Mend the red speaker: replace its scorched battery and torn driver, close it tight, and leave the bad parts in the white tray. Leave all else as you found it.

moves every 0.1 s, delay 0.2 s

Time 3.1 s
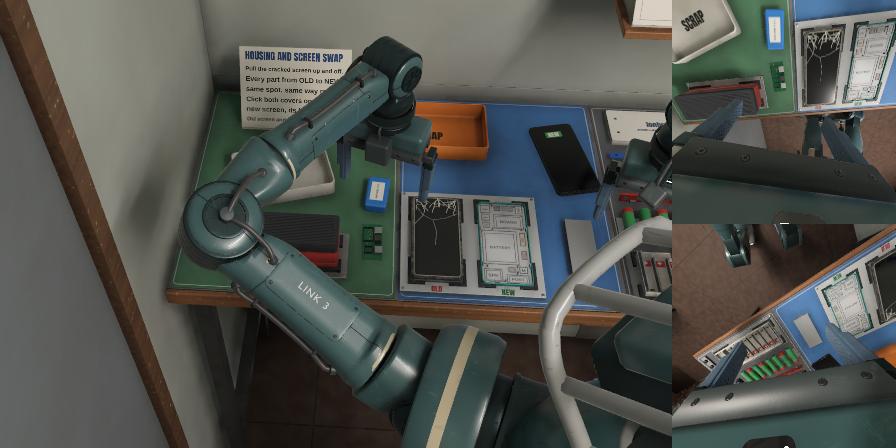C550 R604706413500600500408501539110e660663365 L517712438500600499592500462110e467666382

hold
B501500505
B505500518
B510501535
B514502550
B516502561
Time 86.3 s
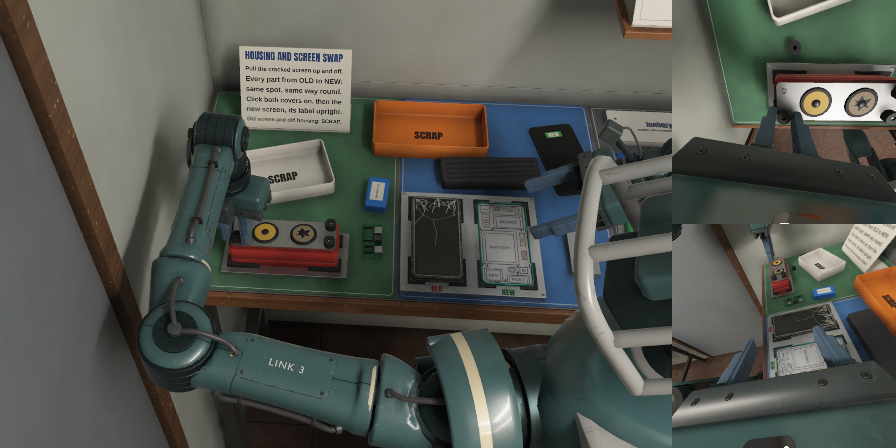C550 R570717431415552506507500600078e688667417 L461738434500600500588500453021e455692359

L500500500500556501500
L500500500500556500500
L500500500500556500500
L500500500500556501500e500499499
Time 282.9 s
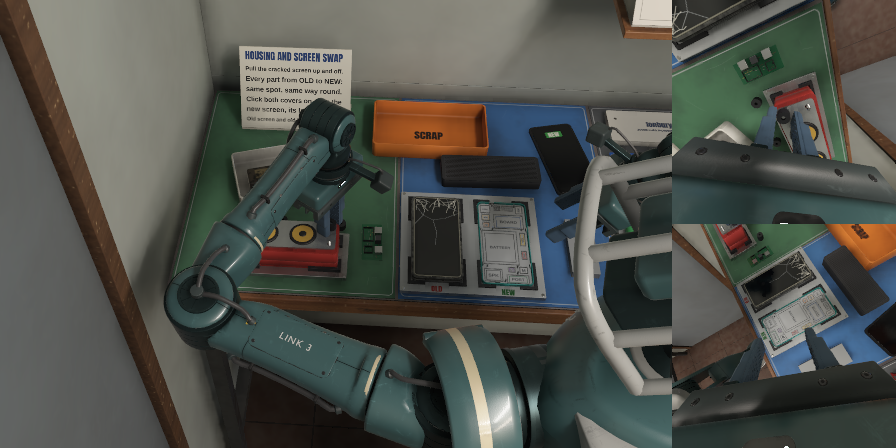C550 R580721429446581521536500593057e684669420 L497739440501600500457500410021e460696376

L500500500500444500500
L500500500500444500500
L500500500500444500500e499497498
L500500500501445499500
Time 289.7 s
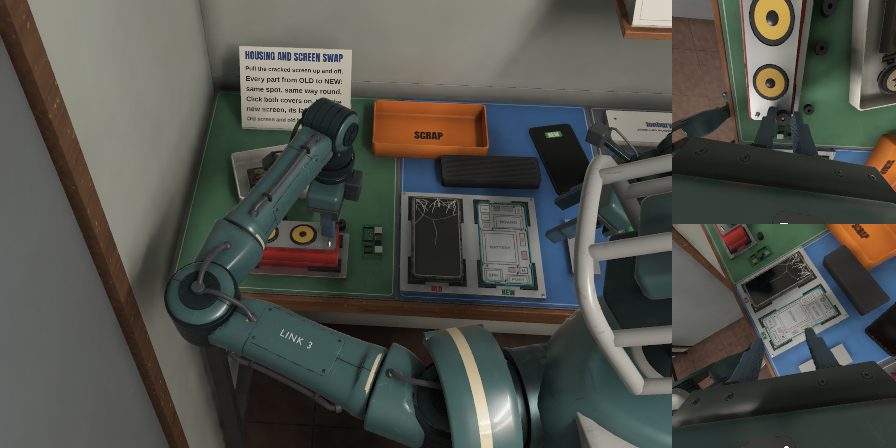C550 R580721429446581521536500593057e684669420 L497739440499600499503501600022e460695376

L500500500500469499500
L500500500500489500500
hold
L500500500500500500500
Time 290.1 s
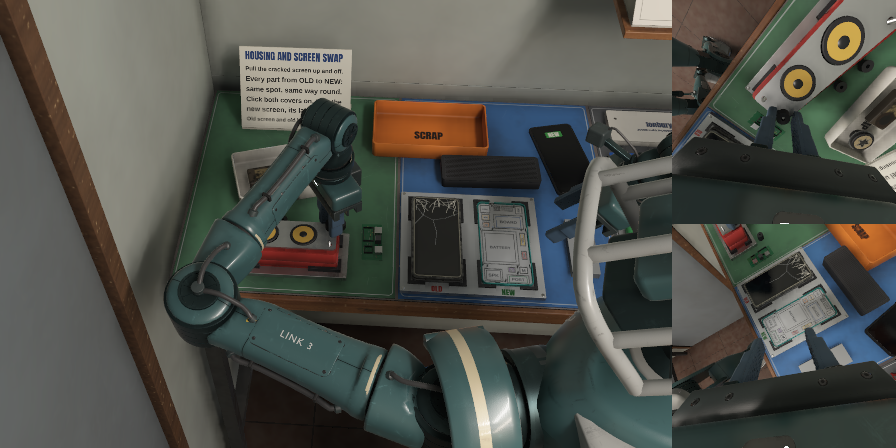C550 R580721429445581521536500593057e684669420 L497739440500600500450501586022e460695376

L500500500500504500478
L500500500500523500500
L500500500500544500500
L500500500500554501500e500500500
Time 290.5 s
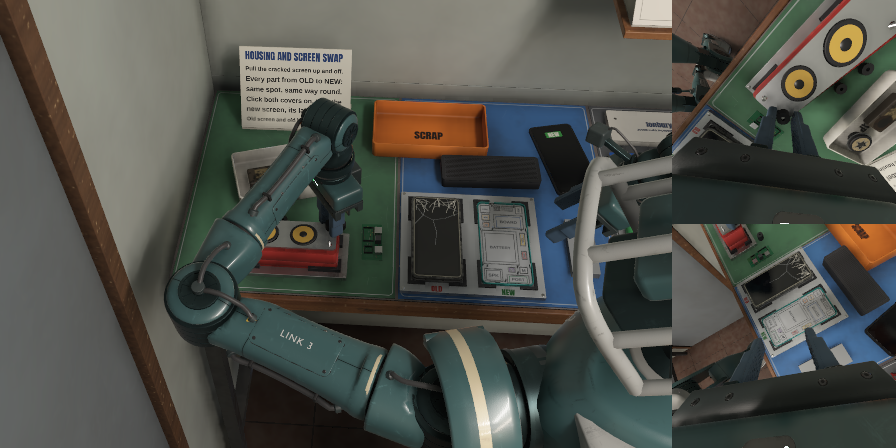C550 R580721429445581521536500593057e684669420 L497739440500600500455500589018e460695376

L500500500500554501500
L500500500500540500500
L500500500500526500500
L500500500500520500500
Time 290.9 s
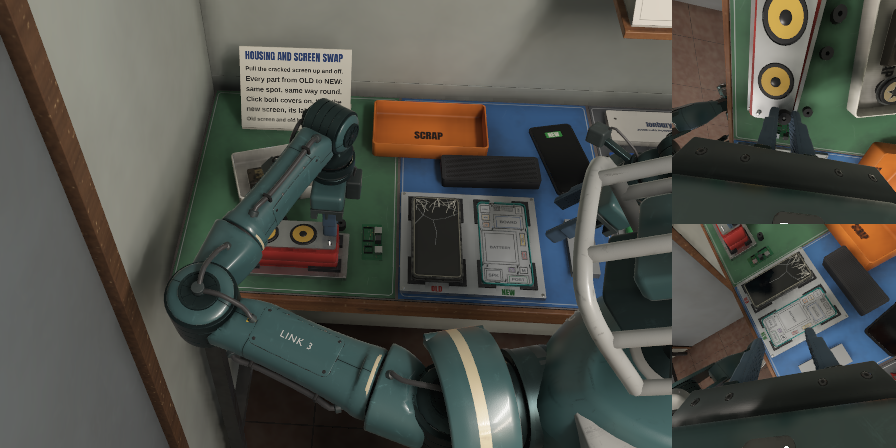C550 R580721429445581521536500593057e684669420 L497739440500600500528500596017e460696376

L500500500500519500500
L500500500500518500500e500498500
L500500500500521500500
L500500500500534501500
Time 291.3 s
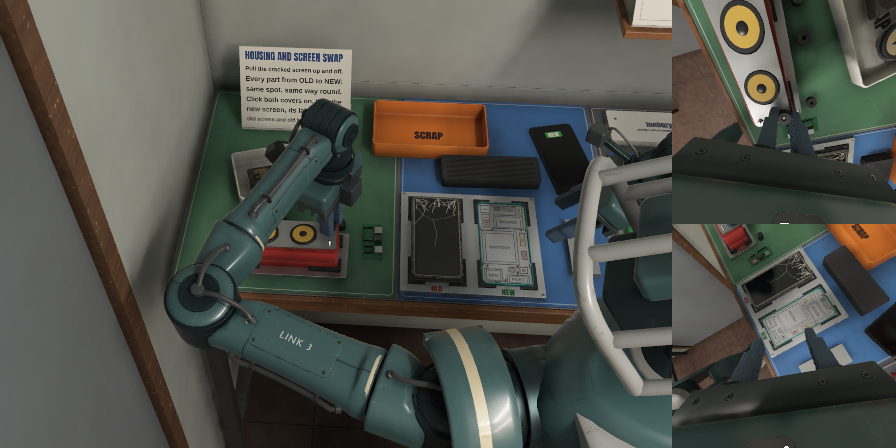C550 R580721429445581521536500593057e684669420 L497739440500600500556500583017e460696376

L500500500500545501500
L500500500500539501500
L500500501500526501500
L500500501500520501500e500496499
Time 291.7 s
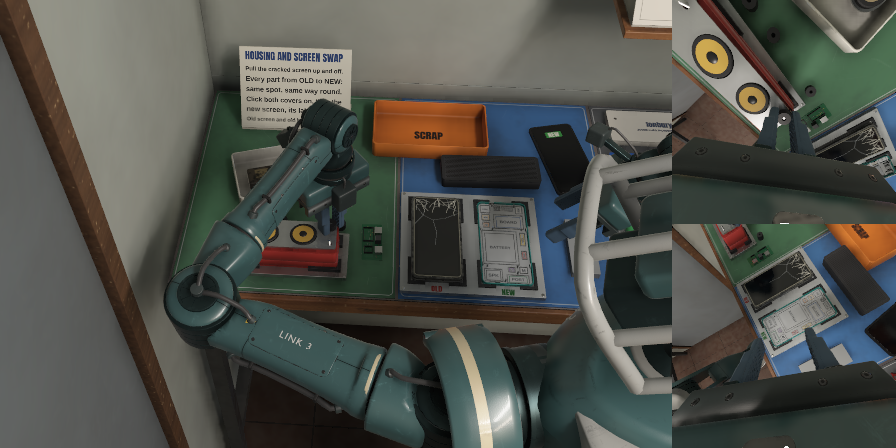C550 R580721429446581521536500593057e684668420 L497739440500600500590500544017e460697376

L500500500500519501500
L500500500500519501500
L500500500500518501500
L500500500500495500500
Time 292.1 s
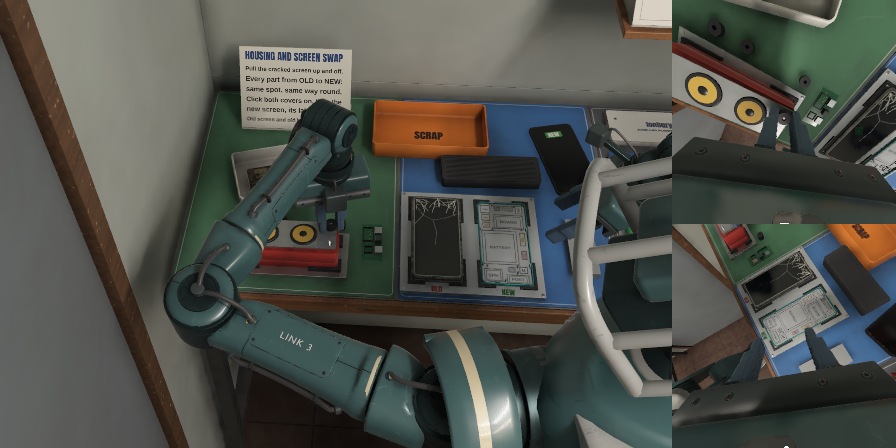C550 R580721429445581521536500593057e684669420 L497739440500600500599500514017e460696376

hold
hold
hold
hold
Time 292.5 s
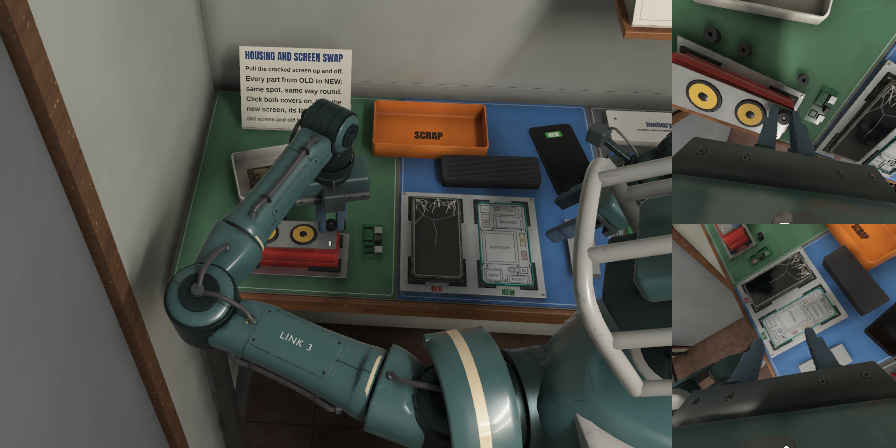C550 R580721429445581521536500593057e684669420 L497739440500600500599500514017e460696376

L500500500500508500500
L500500500500516500500
L500500500500520500500
L500500500500520500500
L500500500500513500500
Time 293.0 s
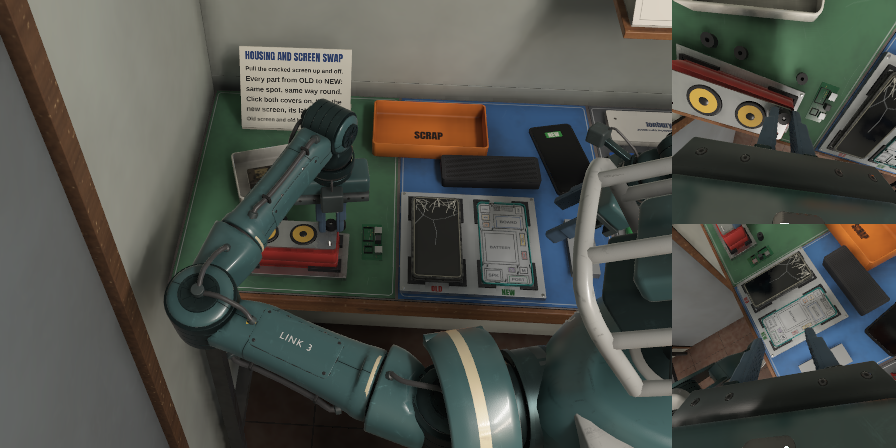C550 R580721429445581521536500593057e684669420 L497739440500600500600500500017e460696376

hold
hold
L500500500500501500510
L500500500500501500507
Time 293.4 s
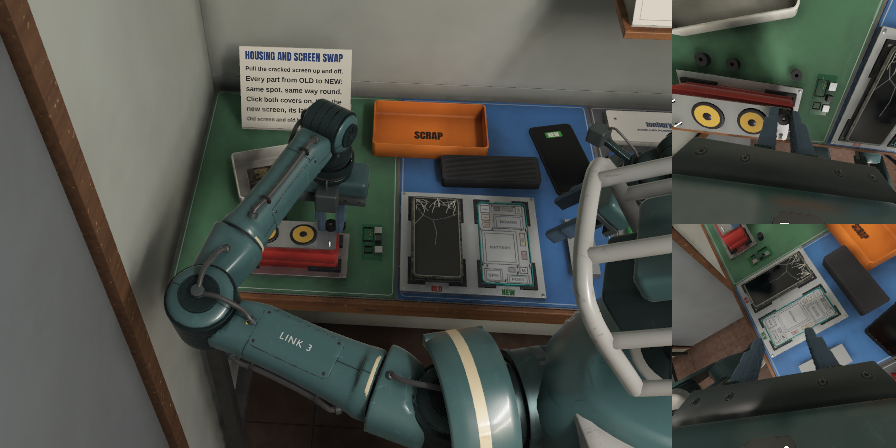C550 R580721429445581521536500593057e684669420 L497739440500600500599500486017e460697376

hold
hold
hold
hold
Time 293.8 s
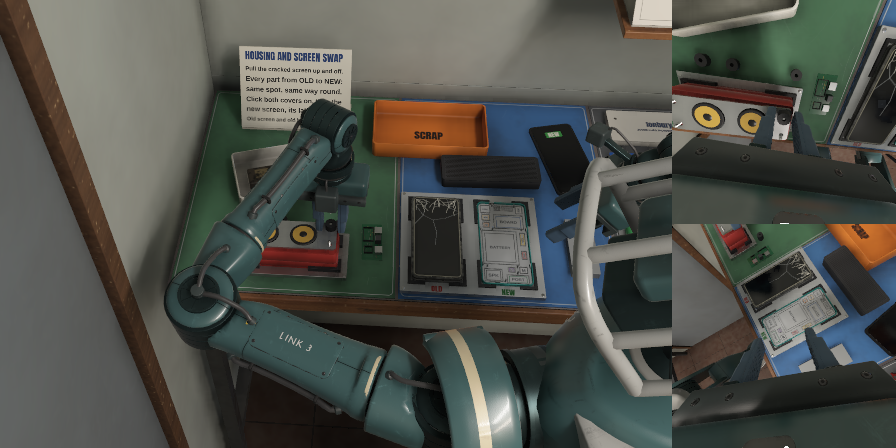C550 R580721429445581521536500593057e684669420 L497739440500600500599500485024e460697376

L500498500
L500496500
L500493500
L500490501500500500503
L502488506500499500500
L504489512500497500500
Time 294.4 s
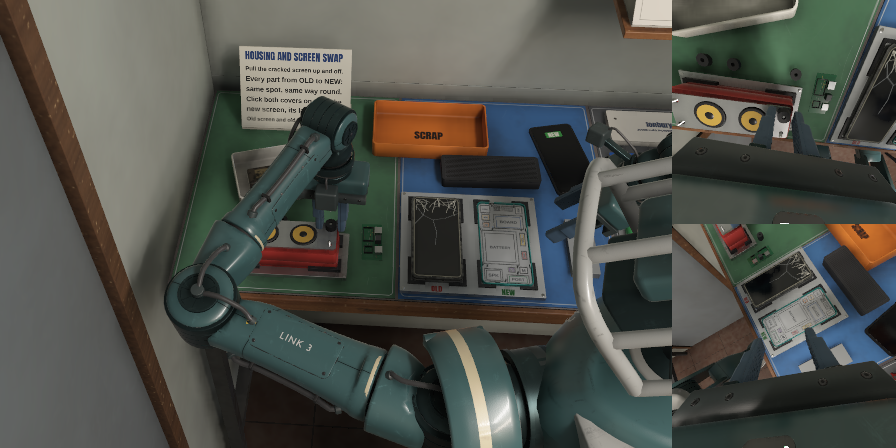C550 R580721429445581521536500593057e684669420 L497737440500600500599500485025e460696376

L507500521500495500500
L509514527500494500500e513498523
L508526522500495500500e509505516
L504530512500497500500e504511508
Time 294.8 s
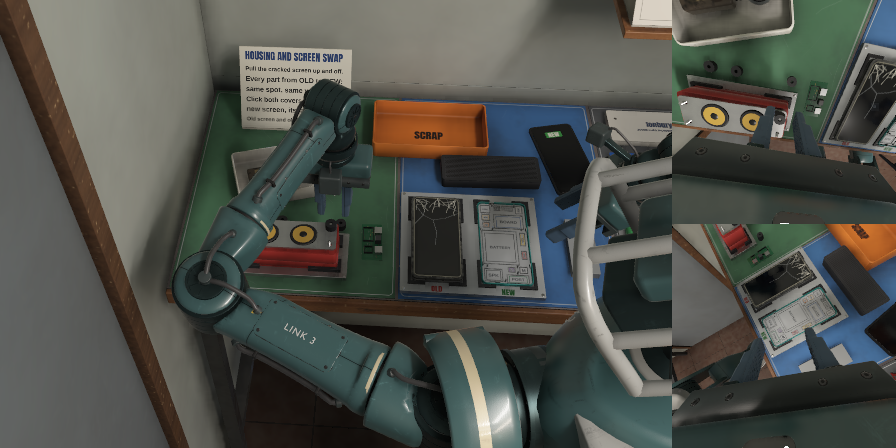C550 R580721429446581521536500593057e684669420 L499735447501600500600499490027e464694383

L501525504e501510503
L501517502e500504500
L501507501e500502500
hold
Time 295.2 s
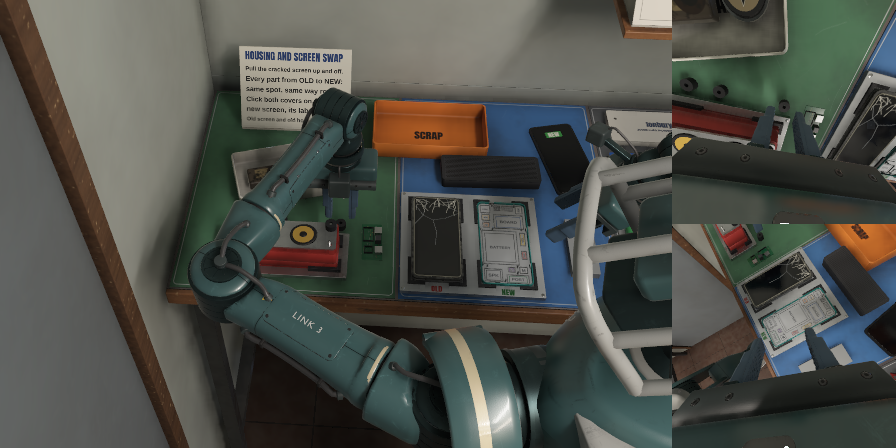C550 R580721429446581521536500593057e684669420 L501746451500600499600500494027e465698386

hold
hold
L499504499
L499508499
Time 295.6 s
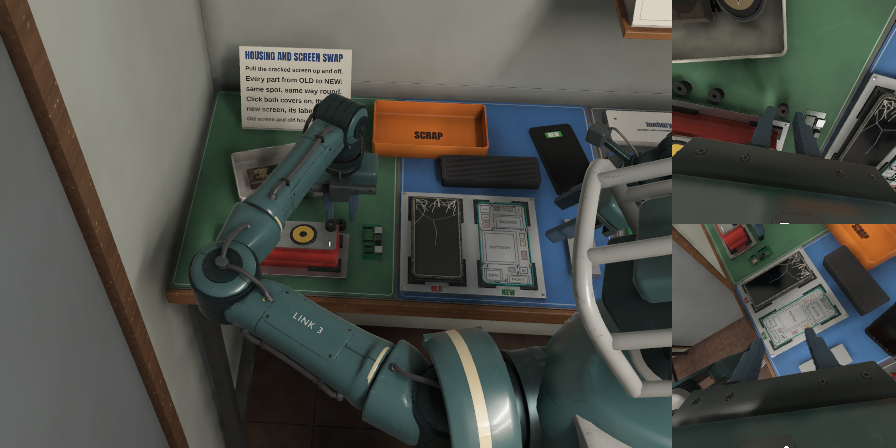C550 R580721429445581521536500593057e684669420 L501747451500600500600500494027e465698386

L499510500
L500511500
L500509500
L500506500
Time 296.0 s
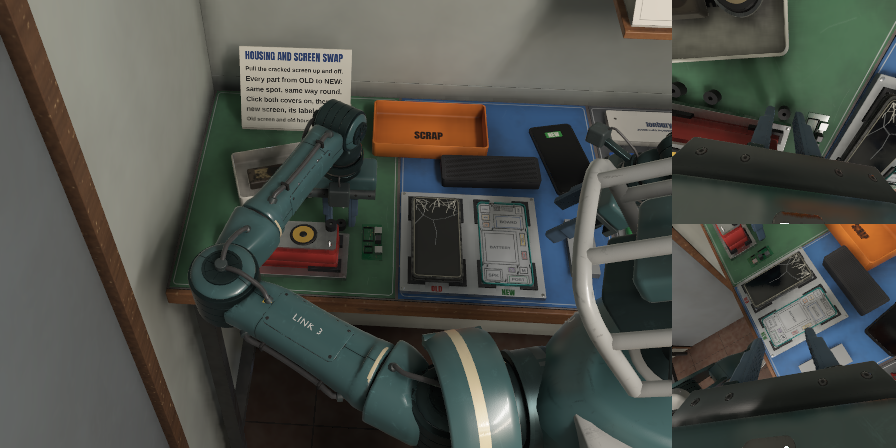C550 R580721429445581521536500593057e684669420 L501751451500600500600500494027e465700385

L500503500
hold
hold
L500500500500500500484
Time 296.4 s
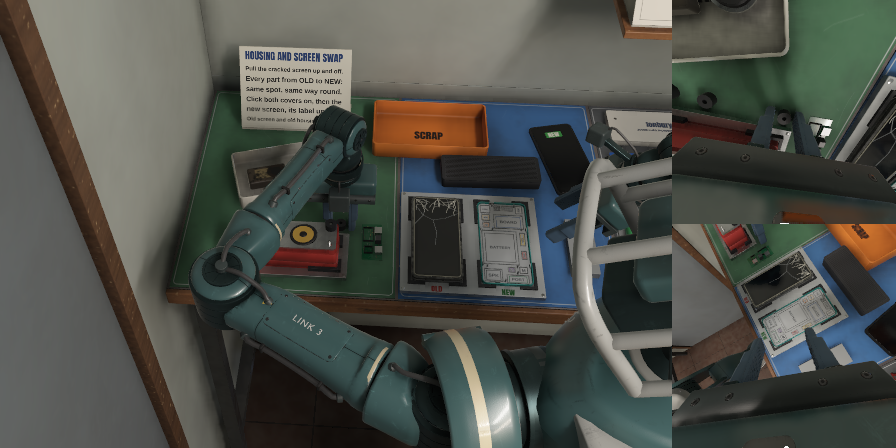C550 R580721429445581521536500593057e684669420 L501753451500600500600500494027e465700385

hold
hold
hold
hold
hold
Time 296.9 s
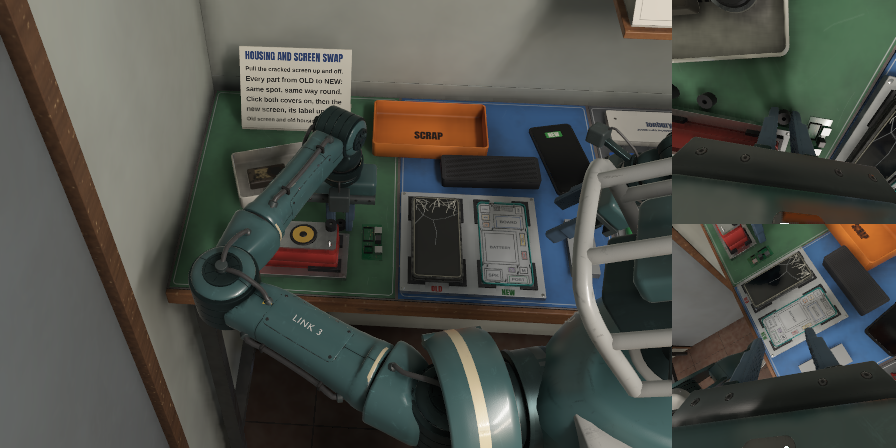C550 R580721429445581521536500593057e684669420 L501753451500600500600500494016e465701385

L500500500500500500492
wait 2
L500498500
L500494500
L500489500
L500484500
L500478500500499500500
L500472499500496500500
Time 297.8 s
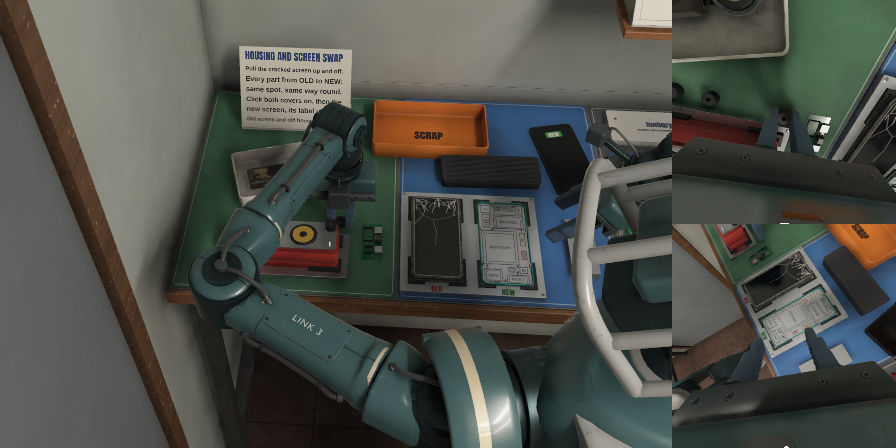C550 R580721429445581521536500593057e684669420 L501749451500600500600500494016e465699386

L499469495500486500500
L498470491500475500500
L498481488500464500500e495489490
L497492486500455500500
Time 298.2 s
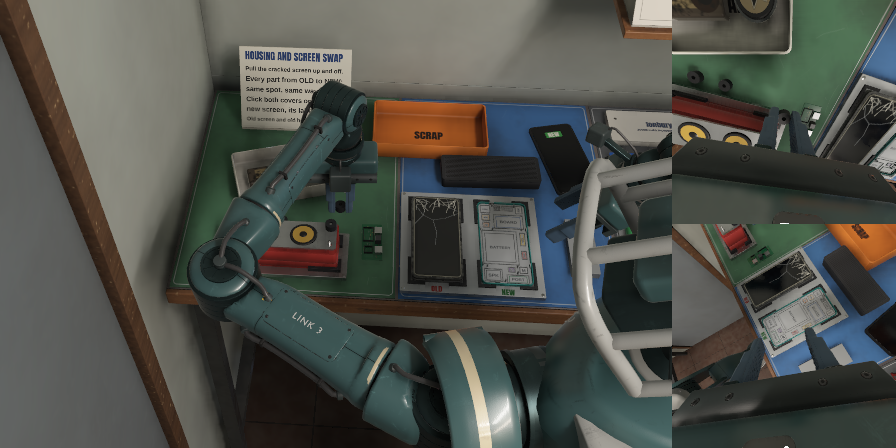C550 R580721429445581521536500593057e684669420 L501737450500600500600500509016e465695385

L497499485500451500500
L497500484500450499500
L497500484500451499500
L496500484500451500500
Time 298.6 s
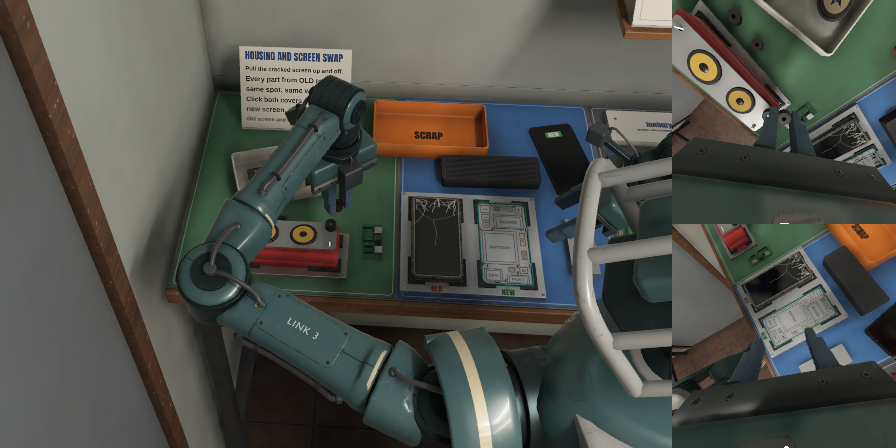C550 R580721429445581521536500593057e684669420 L499734444500600500572500569016e462693379

L496500484500450500500e494497486
L497500485500451499500e495496487
L497500487500452499500
L498501489500457500500
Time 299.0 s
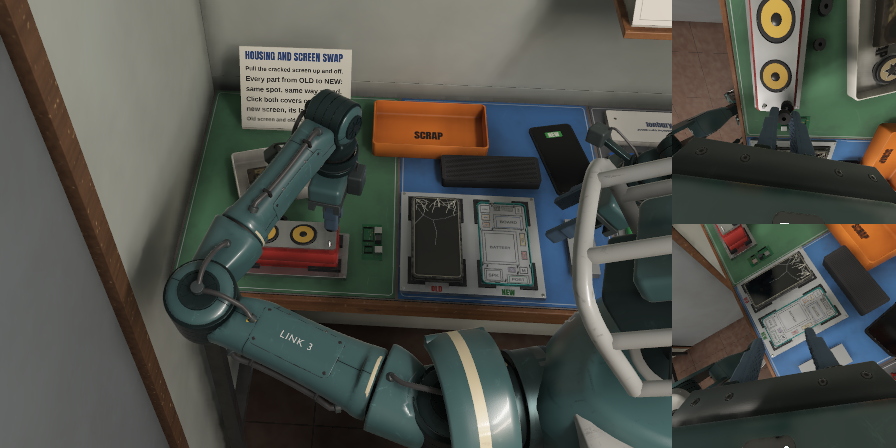C550 R580721429445581521536500593057e684669420 L498733437500600500507500600016e459693373

L498502490500468500500
L498504492500481500500
L499503496500491500500
hold
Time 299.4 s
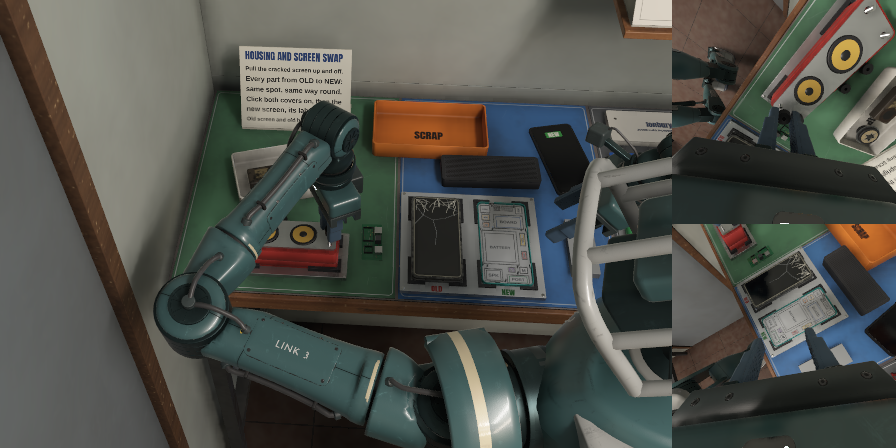C550 R580721429445581521536500593057e684669420 L497734432500600500453500588016e457694369

L500500500
hold
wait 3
L500502500
L500505500
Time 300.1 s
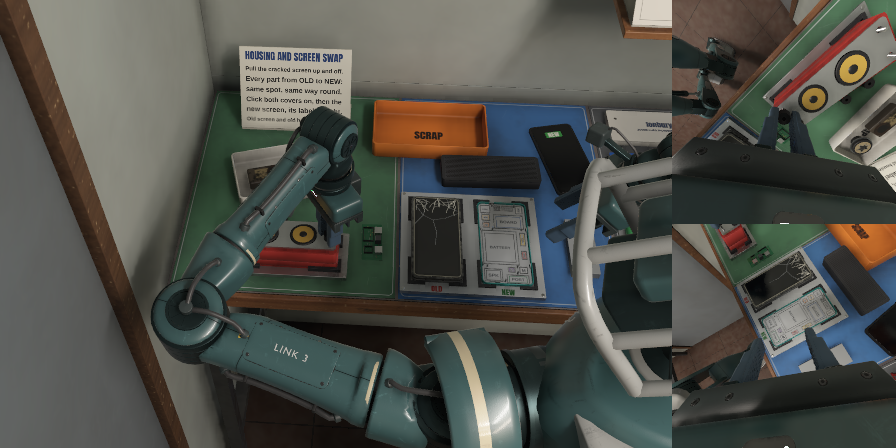C550 R580721429445581521536500593057e684669420 L497735431500600500449500586016e457694369

L500506500
L500505500
L500505500
L500506500
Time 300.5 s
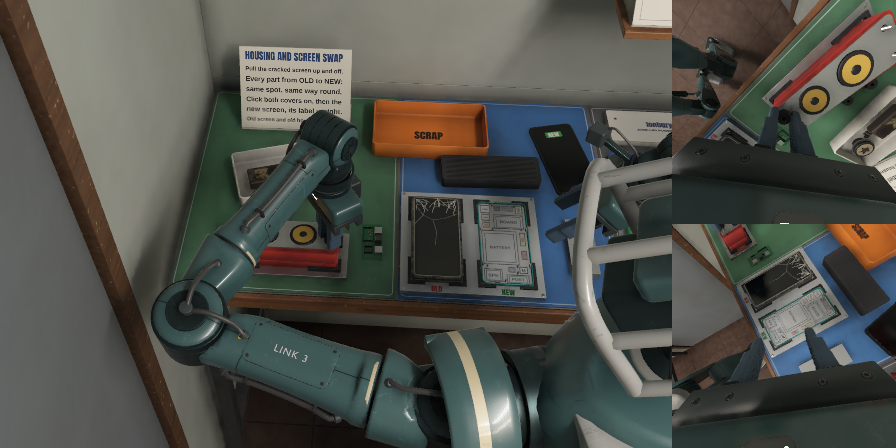C550 R580721429445581521536500593057e684669420 L497736431500600500449500586016e457694369

L500507500
hold
hold
L500501500500523500500
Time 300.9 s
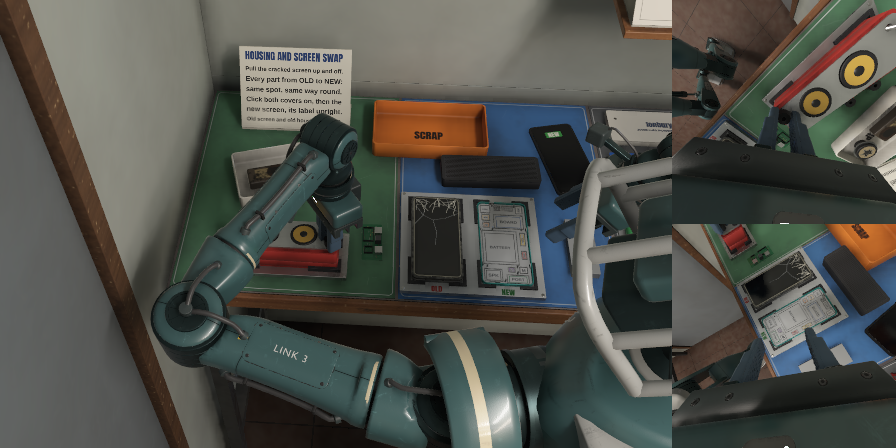C550 R580721429445581521536500593057e684669420 L497738431500600500449500586016e457695369

L500501500500546500500
L500501500500555500500e500498499
L500501500500556500500
R500500500 L500501500500557500500
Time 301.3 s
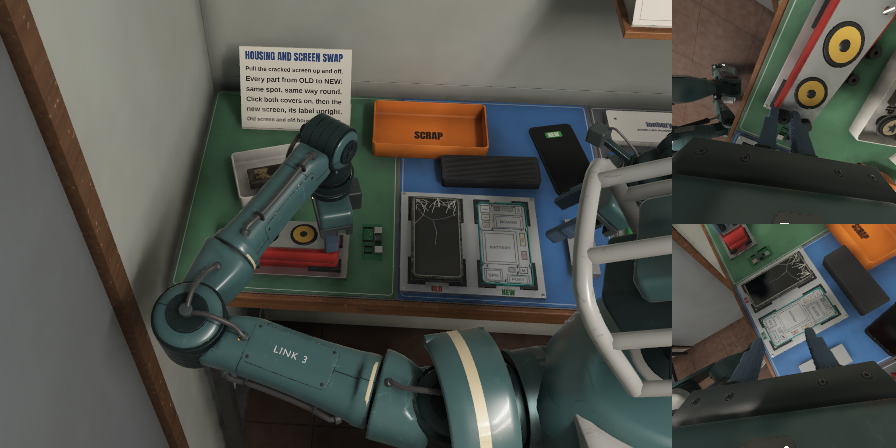C550 R580721429445581521536500593057e684669420 L497738431500600500500500600016e457695369

L500501500500557501500
L500501500500556501500
L500501500500556501500
L499501500500556501500e500500500
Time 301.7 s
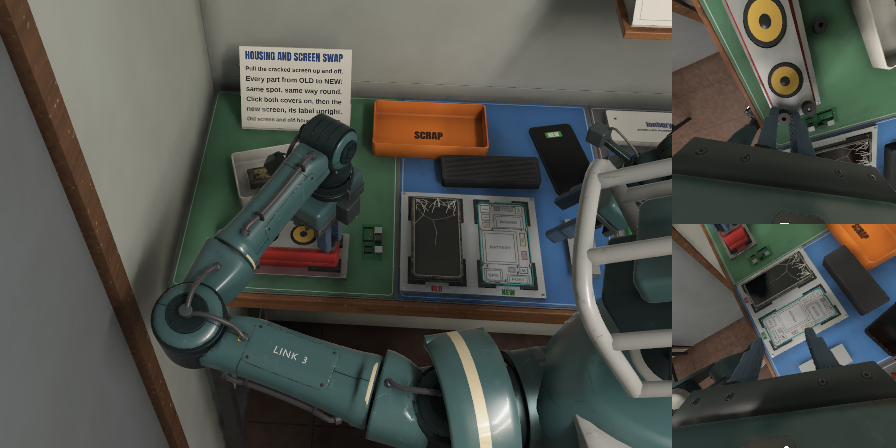C550 R580721429445581521536500593057e684669420 L497738431500600500575500567016e457696369

L499501500500556501500
L499501500500557501500
L500501500500556501500e500499500
L500501500500556501500
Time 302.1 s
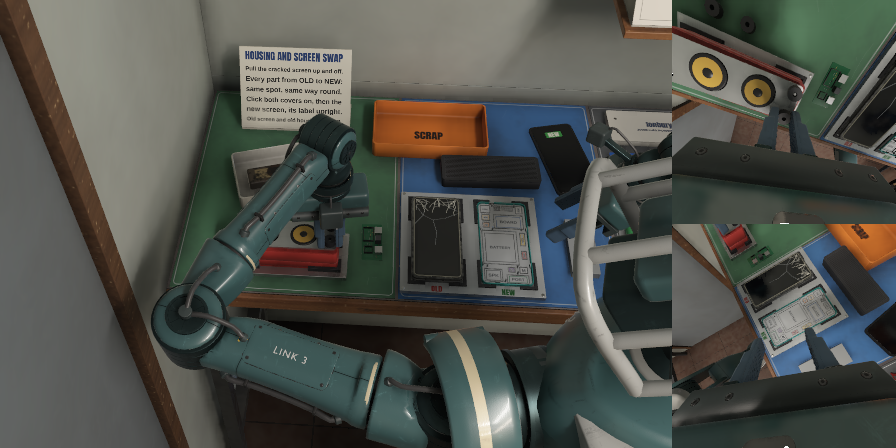C550 R580721429445581521536500593057e684669420 L497738431501600500599499489016e457697369

L499501500500556501500
L499501500500556502500
L499501500501555502500
L499501500501556501500e500499499
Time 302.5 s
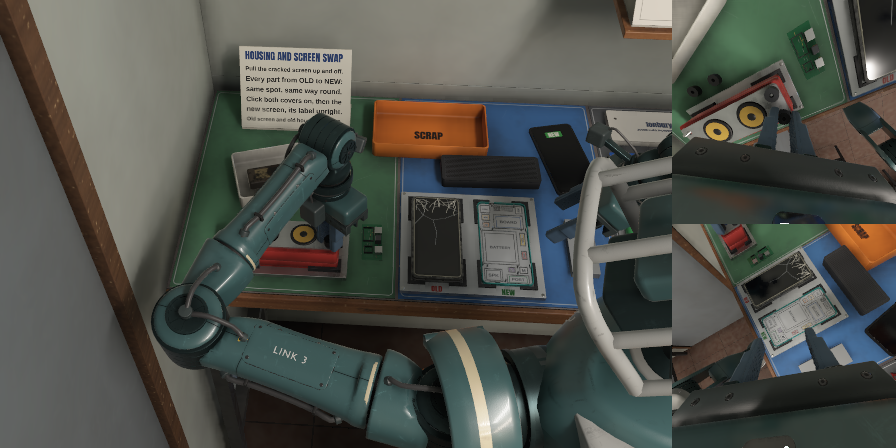C550 R580721429445581521536500593057e684669420 L497738431501600500558499419016e457697369

L499501500500556501500
L499501500500555501500
L500501500500556501500
L500501500501555501500
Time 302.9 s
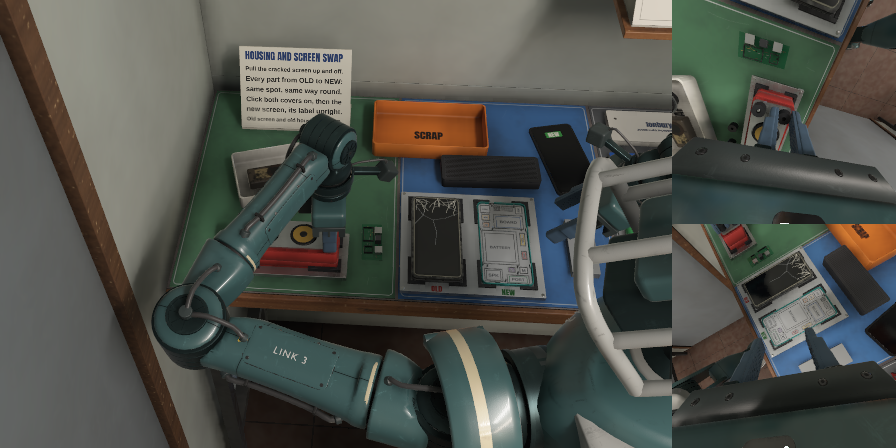C550 R580721429445581521536500593057e684669420 L497738431500600500478500402016e457697369

L500501500500556501500e500500500
L500501500500556501500
L500501500500556500500
L500501500500556500500
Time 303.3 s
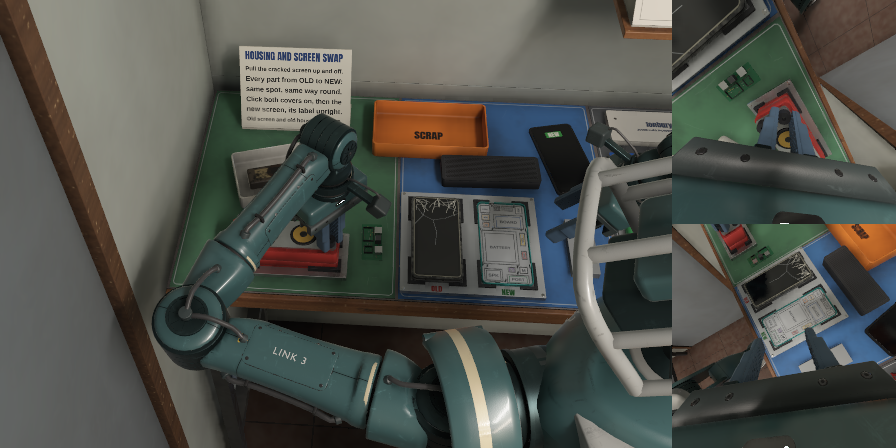C550 R580721429445581521536500593057e684669420 L497738431500600500413500450016e457697369

L500501500500552501500e500498499
L500501500500533500500
hold
hold
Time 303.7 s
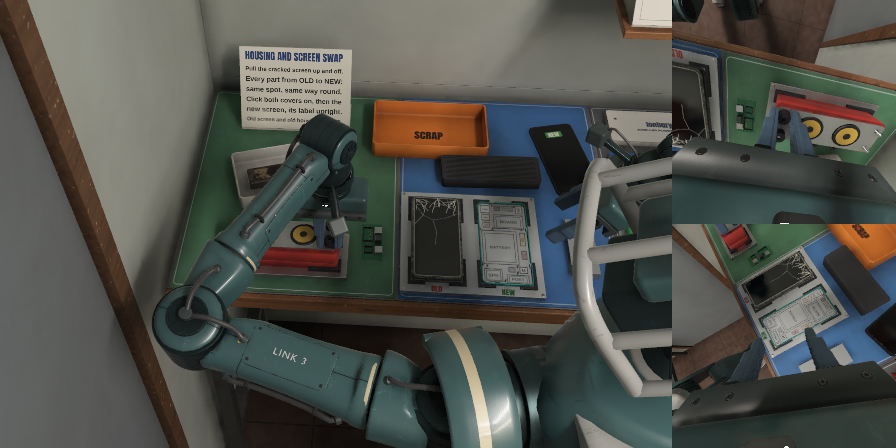C550 R580721429445581521536500593057e684669420 L497738431500600500402500517016e457697369

hold
L500501500500477500510
L500501500500454500505
L500501500500444500500
